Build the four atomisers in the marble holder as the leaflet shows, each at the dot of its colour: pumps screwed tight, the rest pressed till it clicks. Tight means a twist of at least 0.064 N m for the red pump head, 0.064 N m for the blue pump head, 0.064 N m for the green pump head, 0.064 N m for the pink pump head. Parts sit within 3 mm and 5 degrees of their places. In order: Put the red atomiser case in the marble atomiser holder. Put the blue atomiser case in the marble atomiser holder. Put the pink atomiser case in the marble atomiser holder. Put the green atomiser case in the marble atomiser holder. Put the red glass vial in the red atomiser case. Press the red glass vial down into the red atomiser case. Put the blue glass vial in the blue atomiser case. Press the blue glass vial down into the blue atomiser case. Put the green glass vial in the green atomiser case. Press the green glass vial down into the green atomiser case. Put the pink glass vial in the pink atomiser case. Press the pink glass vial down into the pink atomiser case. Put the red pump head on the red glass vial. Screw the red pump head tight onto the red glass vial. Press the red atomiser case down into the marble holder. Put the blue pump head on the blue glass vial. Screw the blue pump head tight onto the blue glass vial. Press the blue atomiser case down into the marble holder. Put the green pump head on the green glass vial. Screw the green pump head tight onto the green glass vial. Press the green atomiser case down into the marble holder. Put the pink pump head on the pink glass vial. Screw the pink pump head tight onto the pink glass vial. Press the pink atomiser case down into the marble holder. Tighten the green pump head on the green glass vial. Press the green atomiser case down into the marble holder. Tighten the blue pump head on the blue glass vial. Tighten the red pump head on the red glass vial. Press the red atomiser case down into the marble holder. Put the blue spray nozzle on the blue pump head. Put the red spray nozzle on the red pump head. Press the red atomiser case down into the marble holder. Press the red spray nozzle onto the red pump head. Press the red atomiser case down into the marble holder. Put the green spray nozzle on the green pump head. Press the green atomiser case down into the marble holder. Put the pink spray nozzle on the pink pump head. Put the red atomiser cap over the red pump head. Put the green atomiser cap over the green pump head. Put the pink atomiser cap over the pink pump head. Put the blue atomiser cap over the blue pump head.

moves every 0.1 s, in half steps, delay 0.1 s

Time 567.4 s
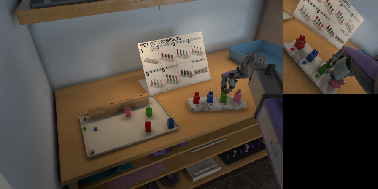C534 R597641458500600499476501597008t514535621i524561622m506557621r492528566l483530557e602594407

R501498498500540500500t506519492i498488496r499501498
R500498500501540498500t507522490i497486496m500493497
R500498500501536498500t506517493i498489497m500494498l501500500
R498498499501530498500t507518493i497488497
R501498498500522500500t508518492m500493497
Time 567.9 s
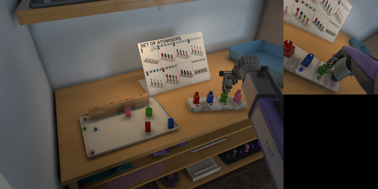C534 R597641458499600500512500599008t512536621i524559622m506558622r492529564l483531557e595594405

R501498498500514500500t509519492
Rt510522490i497488496m500491495l500500501
R501498498500500500500t510524489i497486496m500489495
hold
Rt511524488
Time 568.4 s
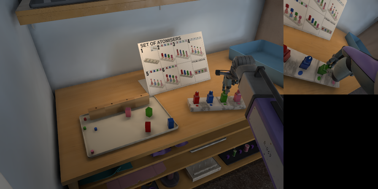C534 R597641458499600500522500598008t511536621i524559622m506558622r492529564l483531556e592594405

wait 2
Rt511523489i497487496m499490495
Rt506512496i498494498m499495498r500500499
Rt499500500i500501500m500501500r500500499
Rt500499500r499500500
Ri500501500r499500500
Rt501500500m500501500r500500499
Rt501499500i500501500m500502500r500500499
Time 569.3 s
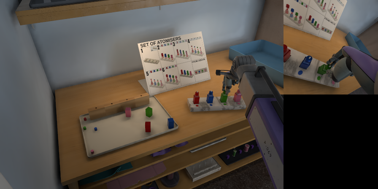C534 R597641458499600500522500598012t511534621i524561623m506560622r491529564l482531557e593594405

Rt501495500i500505501m500506500r500500501l500500501
Rt503491500i500510500m500509500r500500503l500500505
Rt503489500i499513500m500511500r500501509l500500509
Ri500510500m500509501l500500506
Rt502495500i500505499l500501508
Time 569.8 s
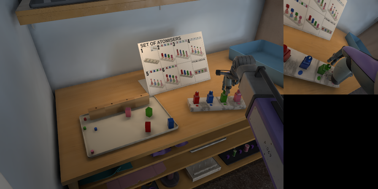C534 R597641458499600500522500598033t514524622i524572624m506571622r492529571l482531563e593594405

Ri500501499r500501503l500501506
Rr500501503l500501506
Rr500501503l500501502
R500502500500494500500r499501502l500501502
R500506500500486500500
